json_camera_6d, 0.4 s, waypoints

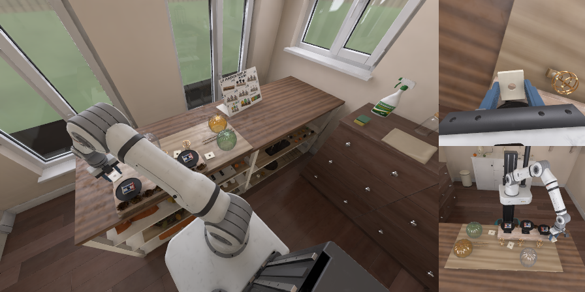R -550 156 776, -1 65 76, 56 -62 54, 46. Base. Head -40 49. Camera 791, 0 -66 -76
{"arm": {"position": [-0.550, 0.156, 0.776], "rotation": [-0.825, -0.434, 0.362, 0.565, -0.623, 0.541], "gripper": 0.046}, "base": [0.000, 0.000, 0.000], "head": [-0.698, 0.856]}

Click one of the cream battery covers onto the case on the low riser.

{"arm": {"position": [-0.487, 0.160, 0.714], "rotation": [-0.982, 0.136, -0.130, -0.188, -0.744, 0.641], "gripper": 0.034}, "base": [0.000, 0.000, 0.000], "head": [-0.697, 0.856]}
